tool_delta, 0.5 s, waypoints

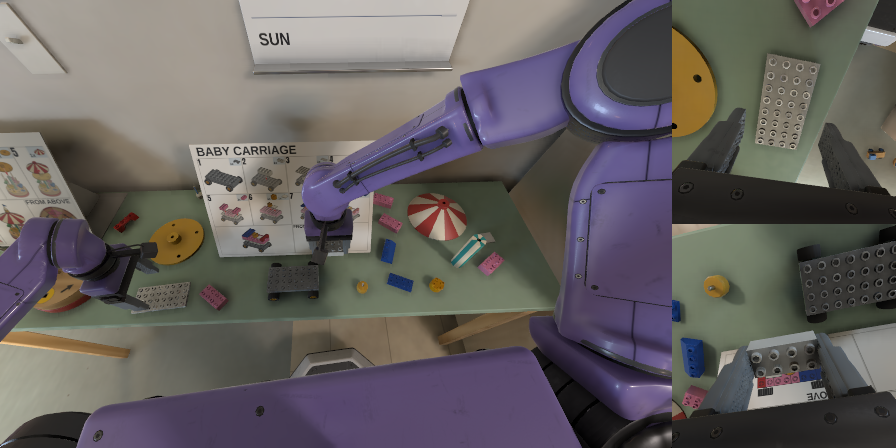R -14 513 275, 1 100 1, -100 1 -3, 63. L -437 544 187, 0 100 0, 14 0 -99, 76. Base. Camera 618, 0 83 55, 100 0 0

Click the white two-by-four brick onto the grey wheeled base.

R540591534499500500489 L500500500 B500500500
